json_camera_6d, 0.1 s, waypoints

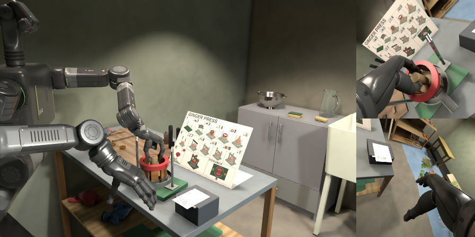R -130 228 799, -1 96 28, 100 2 -4, 96, tips 15 -12 123, 21 106 124, 4 106 125, -13 107 122, -28 104 102. L -102 169 1225, -1 96 29, -86 14 -50, 25, tips 15 -25 124, 24 -64 125, 6 -66 125, -10 -43 56, -22 -42 50. Base. Camera 1434, 1 -96 -28
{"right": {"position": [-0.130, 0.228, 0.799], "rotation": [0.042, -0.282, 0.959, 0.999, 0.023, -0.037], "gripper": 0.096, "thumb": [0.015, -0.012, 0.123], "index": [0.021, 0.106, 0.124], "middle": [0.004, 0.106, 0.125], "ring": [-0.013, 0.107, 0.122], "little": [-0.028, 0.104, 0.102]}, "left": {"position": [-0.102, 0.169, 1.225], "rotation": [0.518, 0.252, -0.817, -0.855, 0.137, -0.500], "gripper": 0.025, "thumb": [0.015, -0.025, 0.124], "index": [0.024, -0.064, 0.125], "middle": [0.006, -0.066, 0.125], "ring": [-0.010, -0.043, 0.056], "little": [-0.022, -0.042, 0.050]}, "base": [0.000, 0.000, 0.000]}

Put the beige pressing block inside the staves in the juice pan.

{"right": {"position": [-0.129, 0.228, 0.798], "rotation": [0.041, -0.281, 0.959, 0.999, 0.022, -0.037], "gripper": 0.096, "thumb": [0.015, -0.012, 0.123], "index": [0.021, 0.106, 0.124], "middle": [0.004, 0.106, 0.125], "ring": [-0.013, 0.107, 0.122], "little": [-0.028, 0.104, 0.102]}, "left": {"position": [-0.101, 0.158, 1.222], "rotation": [0.518, 0.252, -0.818, -0.855, 0.136, -0.500], "gripper": 0.030, "thumb": [0.015, -0.022, 0.124], "index": [0.024, -0.068, 0.126], "middle": [0.006, -0.070, 0.126], "ring": [-0.010, -0.044, 0.055], "little": [-0.021, -0.041, 0.051]}, "base": [0.000, 0.000, 0.000]}
